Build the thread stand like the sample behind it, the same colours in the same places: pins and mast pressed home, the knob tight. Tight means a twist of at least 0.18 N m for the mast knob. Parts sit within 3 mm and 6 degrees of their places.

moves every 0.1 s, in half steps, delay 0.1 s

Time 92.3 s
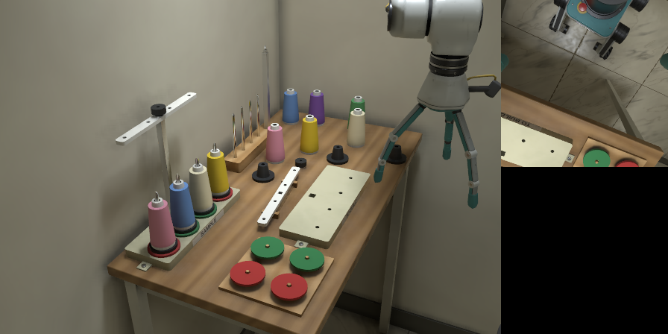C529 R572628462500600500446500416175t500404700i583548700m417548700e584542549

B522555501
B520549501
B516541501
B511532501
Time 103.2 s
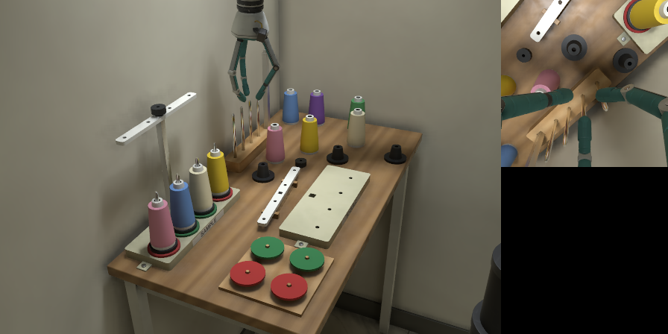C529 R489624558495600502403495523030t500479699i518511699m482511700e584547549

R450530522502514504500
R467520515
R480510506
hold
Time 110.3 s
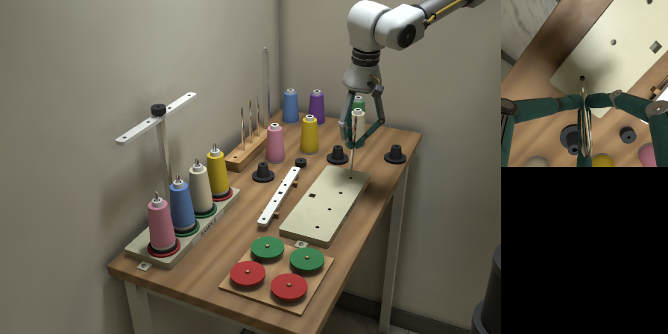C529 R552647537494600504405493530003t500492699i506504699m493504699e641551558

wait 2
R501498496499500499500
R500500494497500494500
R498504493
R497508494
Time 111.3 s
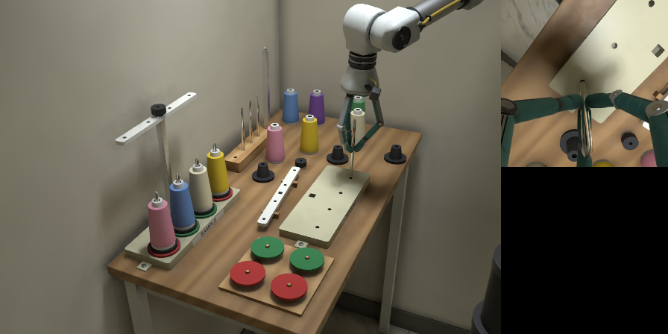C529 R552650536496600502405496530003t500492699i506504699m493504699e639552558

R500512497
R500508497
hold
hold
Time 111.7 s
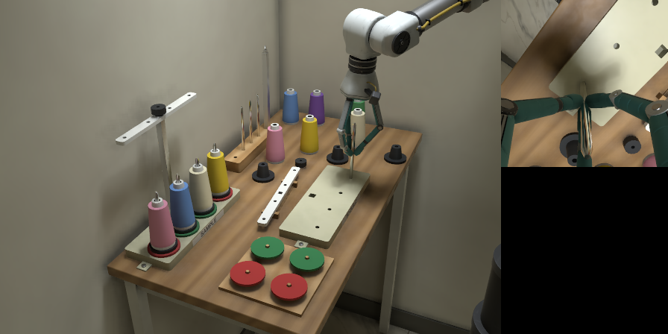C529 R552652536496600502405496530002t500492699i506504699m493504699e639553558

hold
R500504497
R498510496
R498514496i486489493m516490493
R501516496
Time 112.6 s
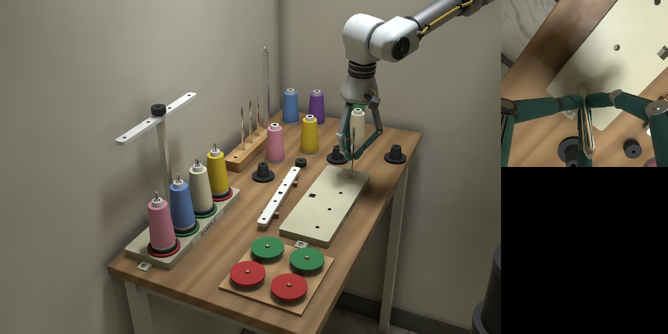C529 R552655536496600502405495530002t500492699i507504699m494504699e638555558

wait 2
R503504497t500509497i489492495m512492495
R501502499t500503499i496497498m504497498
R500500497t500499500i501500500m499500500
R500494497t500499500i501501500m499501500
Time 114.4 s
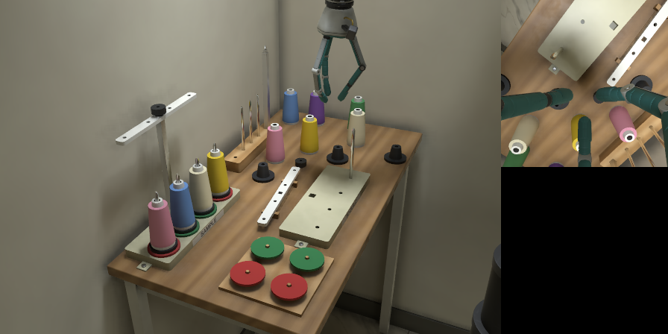C529 R536619544496600502405495530029t500479700i518510700m482511699e631543560

R370522570503500503500e389514490
R370526570e386512485
R370526570e385514477
R372526570503500503500e379518469
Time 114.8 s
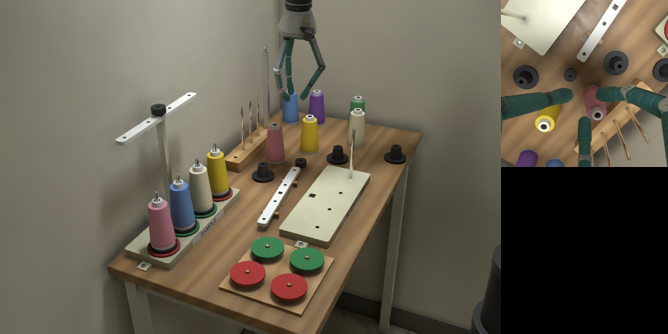C529 R513623557496600502405495530029t500479700i518510700m482511699e608546558

R372526570e375514461
R375526567
R390524559
R413518547503500503500
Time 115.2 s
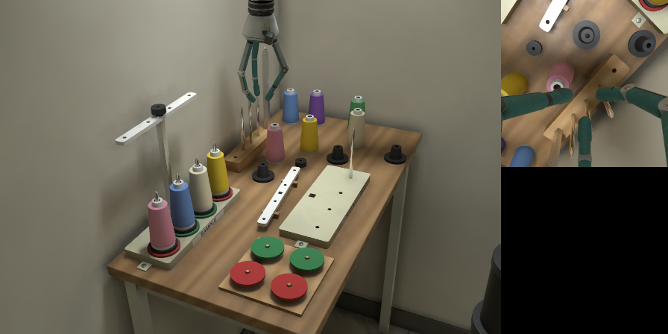C529 R493628568495600502405495530029t500479700i518510700m482511699e588548551

R446510529
hold
hold
hold
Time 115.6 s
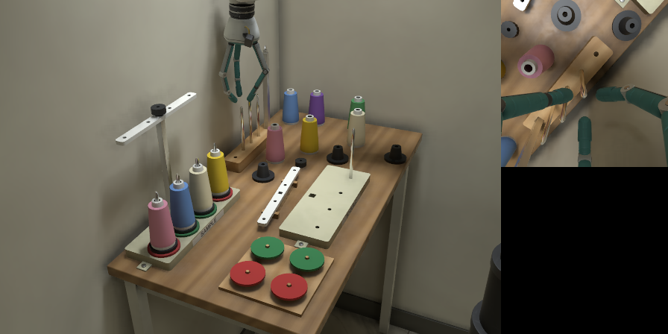C529 R486629572494600503405494530029t500479700i518510700m482511699e580548547

hold
hold
R500524497
R501554496501500501500
R501594496
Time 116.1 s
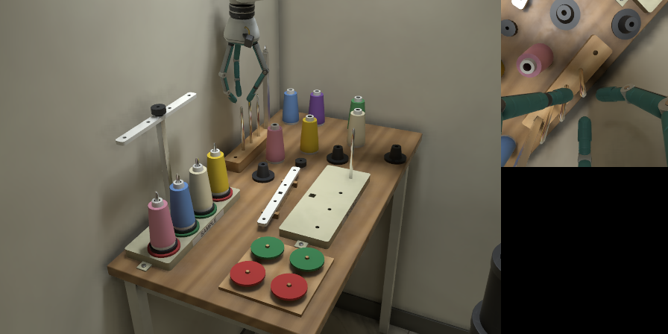C529 R486630573494600503405493530029t500479700i518510700m482511699e580549547

R501616496e484554477
R501616496e479552472
R501596496t500504500i497498500m501499501
R503562497t500506500i495497500m506496501
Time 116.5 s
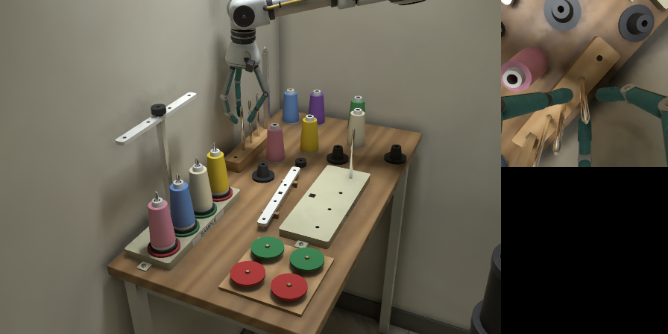C529 R486646572494600503405493530029t500479700i518510700m482511699e578556544

R503532497t500506499i495497499m509494500
Rt500506500i495497500m505497500
Rt500505500i495497500m504498500
Rt500501500i498499500m502499500
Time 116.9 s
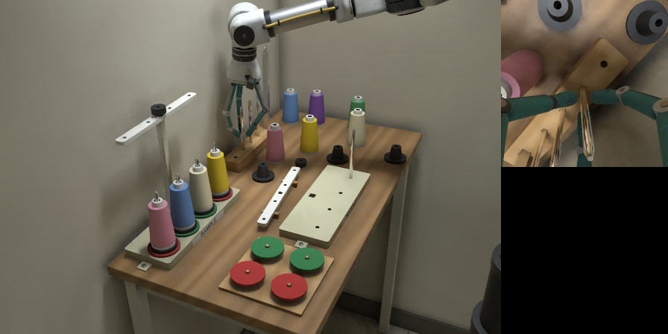C529 R486655573494600504405493530013t500487700i512507700m489506700e577560542

Rt500505498i493496497m509495497
Rt500503500i498499500m502499500
Rt500504501i497498501m504498501
Rt500501499i497498499m503498499
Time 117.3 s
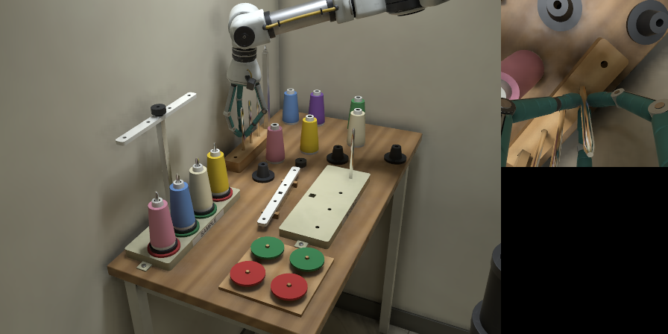C529 R486655573494600504405493530005t500490699i509505699m493504699e577560542

Rt500505497i491495495m510494495
Rt500506497i490494495
Ri491496496
Rm508496497
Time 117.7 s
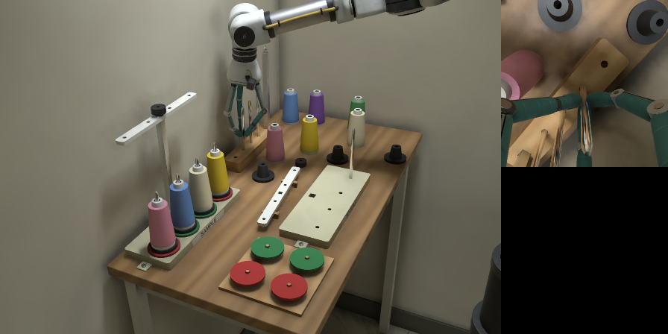C529 R486655573494600504405493530003t500490699i508504699m494503699e577560542

hold
R500496497t500506498i492495497
hold
hold
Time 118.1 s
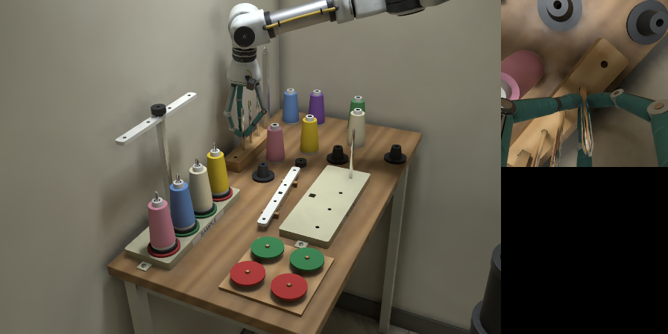C529 R486655573494600504405493530003t500491699i508504699m494503699e577560542

hold
hold
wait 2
R503494494
hold
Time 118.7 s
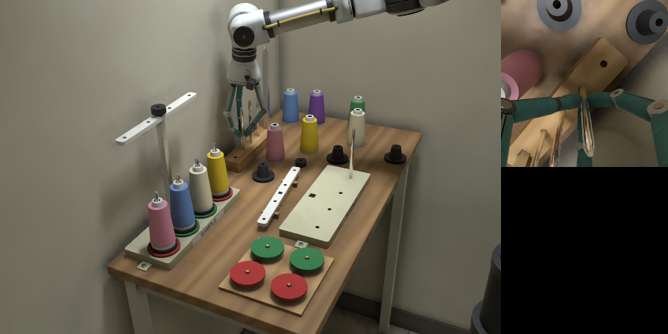C529 R486655573494600504405493530004t500491699i508504699m494503699e576560542

hold
R503496497
hold
hold
R503472497t500509496i487492494m513493494
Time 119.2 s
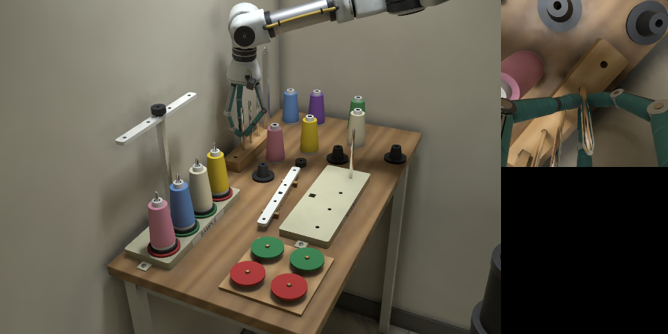C529 R486655572494600504405493530004t500491699i508504699m494503699e577560542

R504444496t500511496i485491493m515492493
R511408488
R523390475
R551408451e573458548
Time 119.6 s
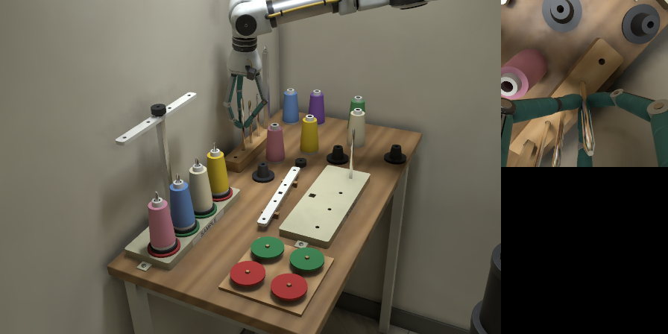C529 R487644571493600504405492530003t500491698i508504698m495503698e581556546

R577440429
R597478410
R605502401
R608516398
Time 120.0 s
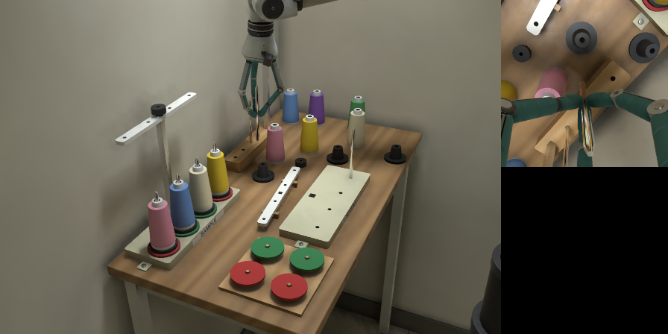C529 R500637560493600505405492530003t500491698i508504698m495503698e597553554

R608522398e596510523
R608522398e587508518
R608522398e583506514
R606522397
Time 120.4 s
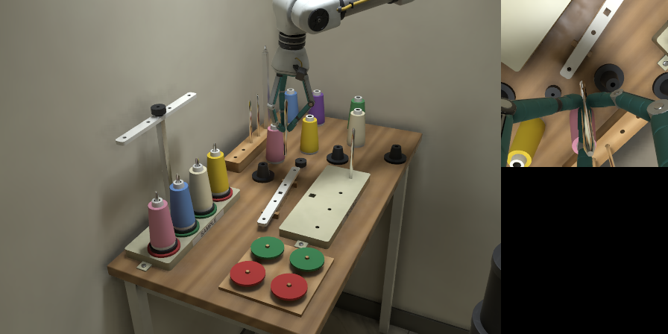C529 R517641544493600505405492530003t500491698i508504698m495503698e611554557

R606522397
R607522400500500500500
R605522401
R590518414
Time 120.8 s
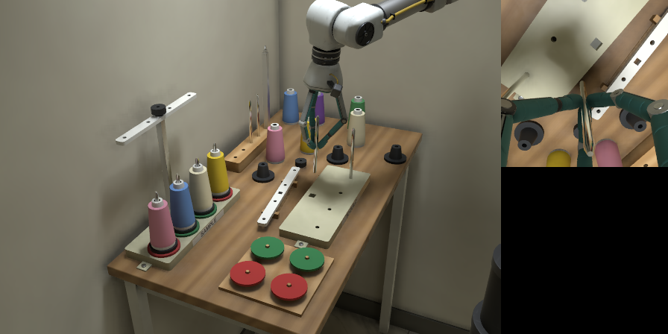C529 R532645531493600505405492530003t500491698i508504698m495503698e620556558

R572512431
R545508454
Re513496501
hold
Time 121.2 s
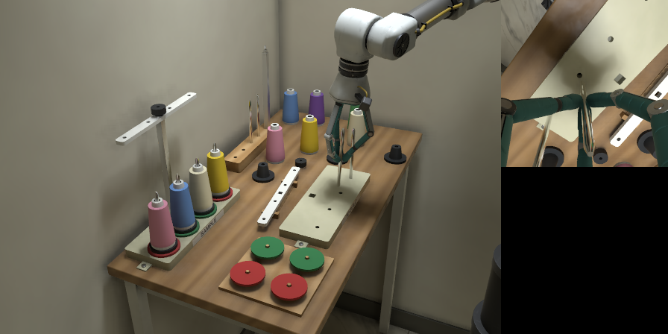C529 R543647520493600505405492530003t500491698i508504698m495503698e628558558

hold
hold
Ri484490492
hold
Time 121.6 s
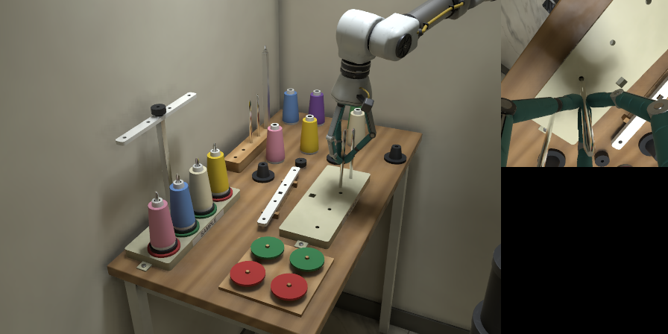C529 R543647520493600505405492530003t500491698i508504698m495503698e628558558

hold
hold
R499498499
hold
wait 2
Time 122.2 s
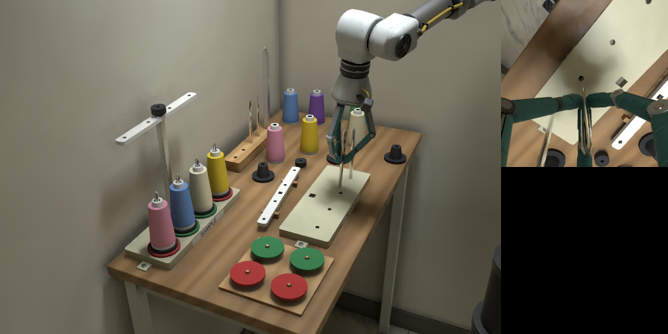C529 R543648520493600504405492530002t500491698i507504698m495503698e627558558

hold
R501500499500500497500
R500502497497500494500
R500506497495500493500
R500508497
R500512497
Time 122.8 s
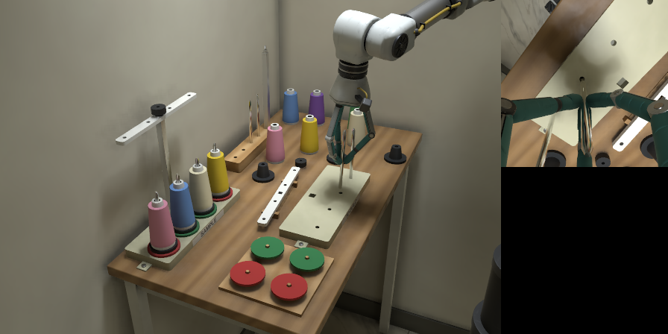C529 R543648520496600503405495530002t500491698i507504698m495503698e626558558

R501512496
R501514496
R500514497i485490493m514491493
R501512499
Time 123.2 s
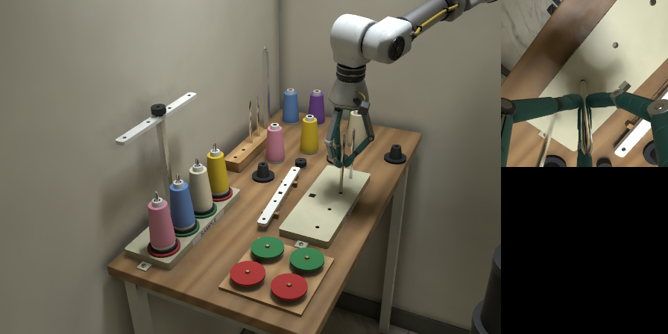C529 R543651520497600502405496530002t500491698i507504698m495503698e626559557

R501508499
hold
hold
hold
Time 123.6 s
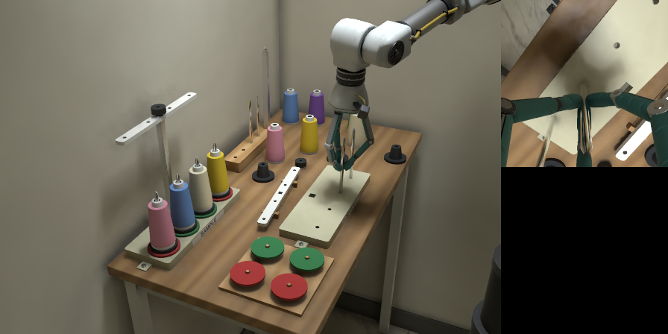C529 R543652520496600502405496530002t500491698i507504698m495503698e626559557

R500504497
R500510497
R500514497
R500516497
R500518497
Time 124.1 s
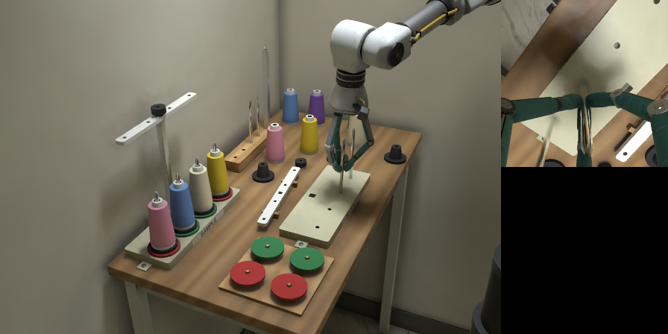C529 R543654520496600502405496530002t500491698i507504698m495503698e625560557

R501518496
R503516497
Rm514493494
hold
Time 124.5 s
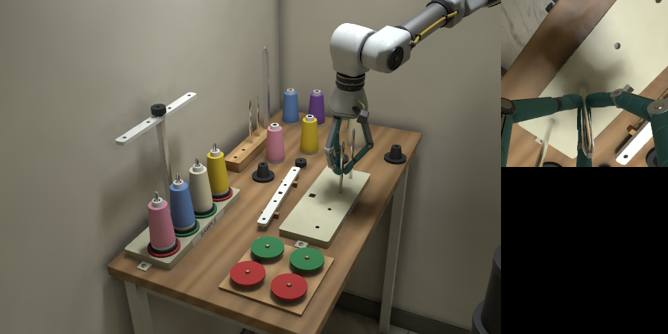C529 R543655520496600502405496530002t500491698i507504698m495502698e625561557

hold
R501504496t500508498i489492496m510494496
R501502496t500503499i496497499m504498499
R500500497t500499500i501500500m499500500
R500496497t500499500i501501500m499501500
R500482497t500498500i501501500m499501500
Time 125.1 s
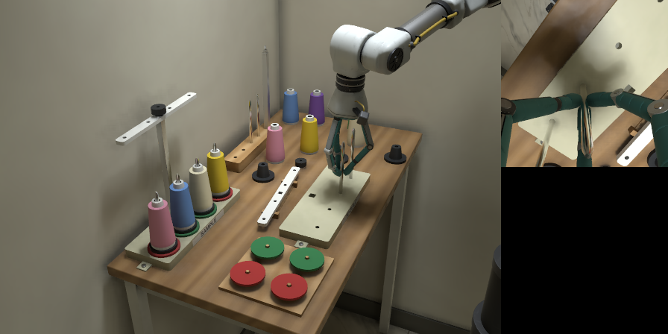C529 R543656520496600502405496530005t500490699i509505699m494503698e625561557

R501458496t500498500i501501500m498501500
R501424496t500494500i505503500m494503500
R501394496t500492500i508505500m490506500
R500372500t500493501i507504501m491505501e512440514
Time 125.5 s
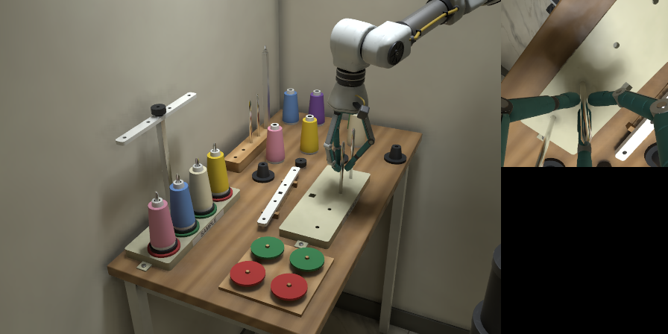C529 R543651520496600502405496530011t500487699i511506699m491505698e626559557

R496364507t500496501
R486376533m497502501
R473400562500500500500t500499500i501501500
R458438595
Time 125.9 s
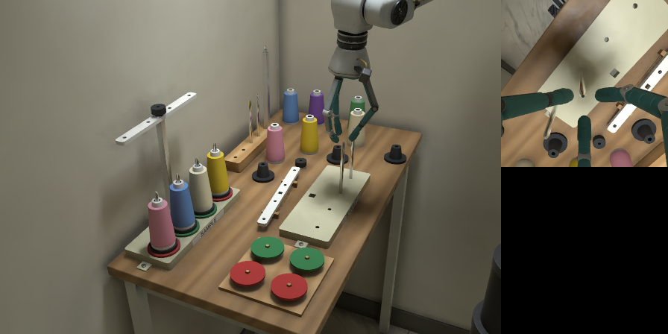C529 R542631521496600503405495530028t500479700i518510700m482510699e627550559

R449470614501500501500
R441494623
R437504624
R431510621e460500499
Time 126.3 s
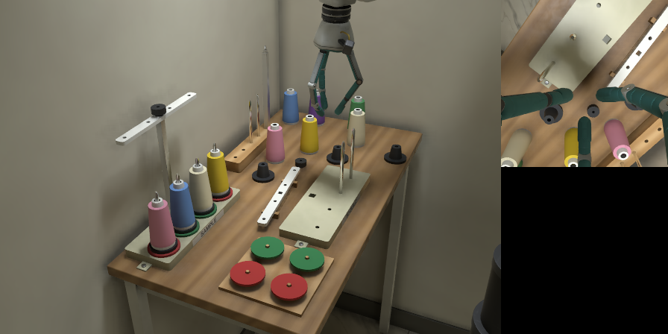C529 R534624540496600502405495530030t500479699i518511699m481511699e625547560

R424512618e446502496
R412510609503500503500e432500494
R405510603
R396510595
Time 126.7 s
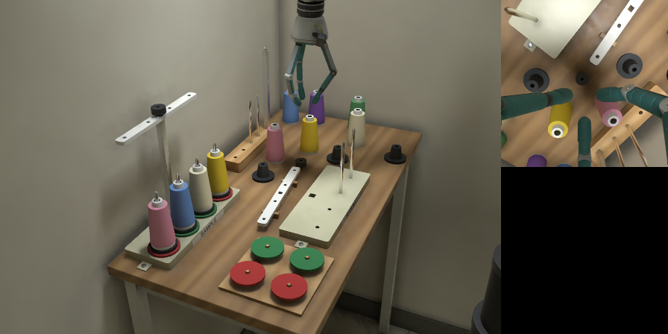C529 R523626557496600502405495530030t500479699i518511699m481511699e618547559

R390510586503500503500
R387510581
R388508576
R403506566503500503500
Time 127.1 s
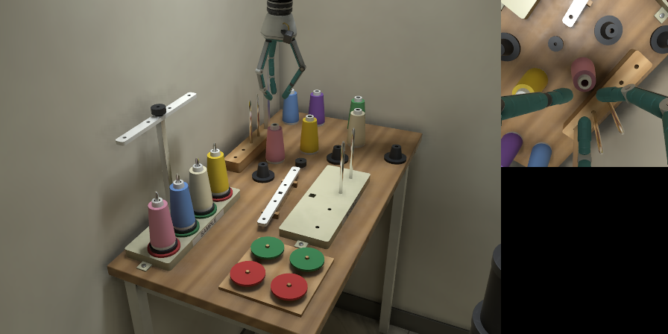C529 R506628572495600502405494530030t500479699i518511699m481511699e601548556

R423504551
R452502532
Re467494483
hold
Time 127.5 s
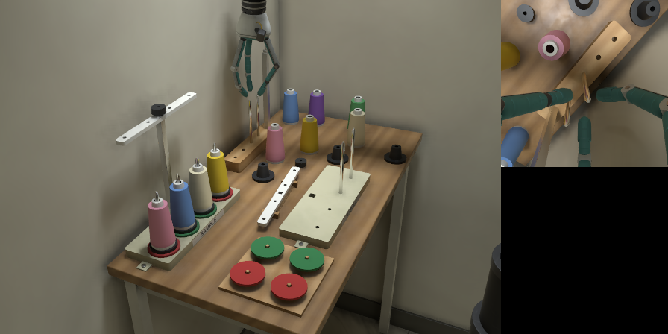C529 R492629582494600503405494530030t500479699i518511699m481511699e584549549

hold
hold
hold
hold
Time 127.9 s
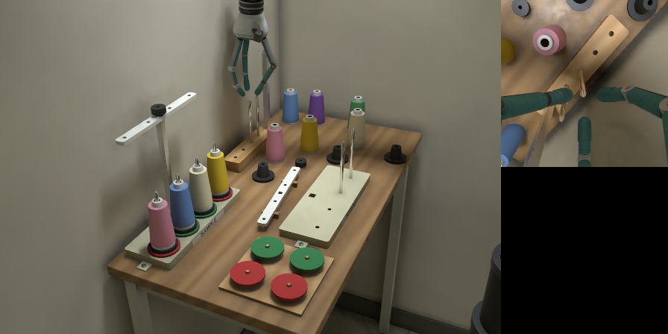C529 R491630583494600504405493530030t500479699i518511699m481511699e583548549

hold
R501496496
R503494494
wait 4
R500524497
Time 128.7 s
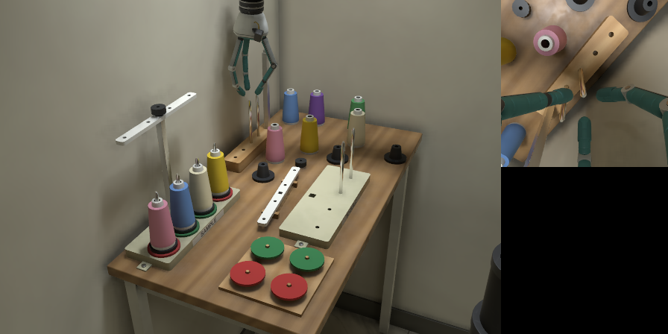C529 R491629582494600504405493530030t500479699i518511699m481511699e583548549

R501554496
R501594496
R503618497501502501500
R503616497
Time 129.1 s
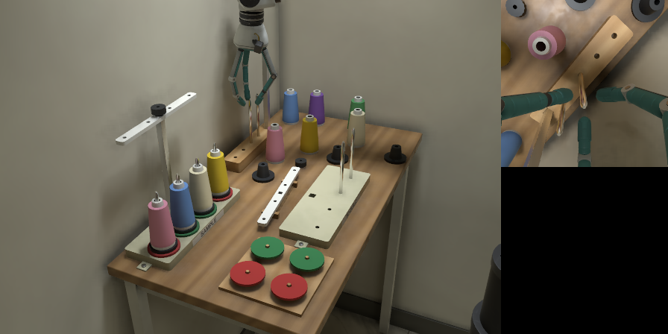C529 R491639582494600503405493530030t500479699i518511699m481511699e582551548

R503598497t500503500i498499500m502499500
R501562496t500508500i493496500m507496500
R503532497t500501500i498499500m502499500
R501510496t500505498i492495497m508495497
